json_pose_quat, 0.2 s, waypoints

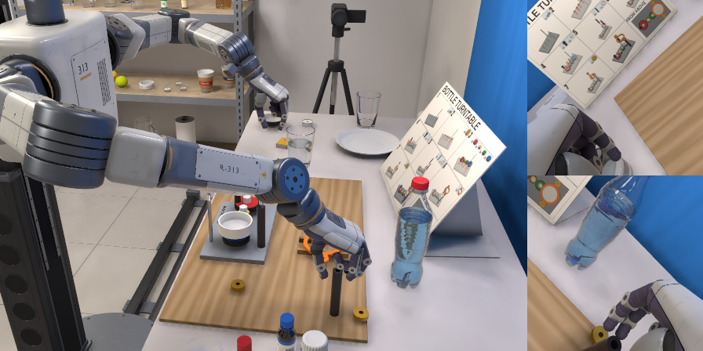R 655 -248 107, 0 0 -100, 98 21 1, 29, tips 15 25 124, 24 69 125, 6 69 125, -10 40 66, -21 39 59. L 470 308 152, 0 0 -100, -99 14 0, 14, tips 15 -26 124, 15 -68 126, 6 -43 74, -9 -40 66, -21 -39 59. Camera 632 -1004 689, -13 88 -46, 99 14 0
{"right": {"position": [0.655, -0.248, 0.107], "rotation": [0.000, 0.629, 0.778, 0.003], "gripper": 0.029, "thumb": [0.015, 0.025, 0.124], "index": [0.024, 0.069, 0.125], "middle": [0.006, 0.069, 0.125], "ring": [-0.010, 0.040, 0.066], "little": [-0.021, 0.039, 0.059]}, "left": {"position": [0.470, 0.308, 0.152], "rotation": [0.001, -0.655, 0.755, -0.001], "gripper": 0.014, "thumb": [0.015, -0.026, 0.124], "index": [0.015, -0.068, 0.126], "middle": [0.006, -0.043, 0.074], "ring": [-0.009, -0.040, 0.066], "little": [-0.021, -0.039, 0.059]}}

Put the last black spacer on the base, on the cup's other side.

{"right": {"position": [0.655, -0.248, 0.103], "gripper": 0.030, "thumb": [0.015, 0.024, 0.124], "little": [-0.021, 0.039, 0.060]}, "left": {"position": [0.470, 0.308, 0.153], "thumb": [0.015, -0.027, 0.124], "index": [0.015, -0.067, 0.125], "middle": [0.006, -0.043, 0.073], "ring": [-0.010, -0.040, 0.066]}}
